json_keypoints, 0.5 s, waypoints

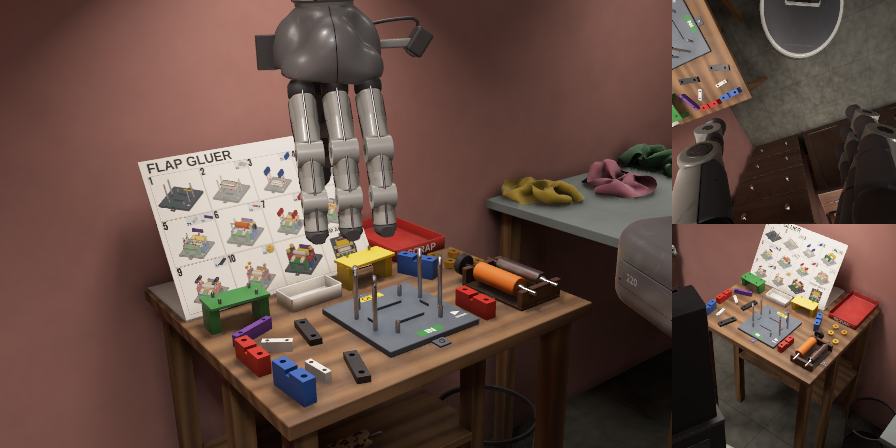R 457 -103 360, 0 0 -100, 0 100 0, 152, tips 0 -92 176, 30 90 178, 0 90 178, -30 90 178. Base. Camera 562 559 547, -15 -94 -32, -98 17 -4
{"arm": {"points": [457.4, -102.5, 480.0, 457.1, -188.7, 360.1, 457.1, -16.4, 360.0], "thumb": [0.0, -92.4, 176.0], "index": [30.3, 90.1, 178.2], "middle": [0.0, 90.1, 178.2], "ring": [-30.3, 90.1, 178.2]}, "base": [0.0, 0.0, 0.000]}

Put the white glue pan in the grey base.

{"arm": {"points": [455.4, -102.6, 480.7, 455.4, -188.7, 360.7, 455.4, -16.4, 360.7]}, "base": [19.2, 0.0, -0.019]}
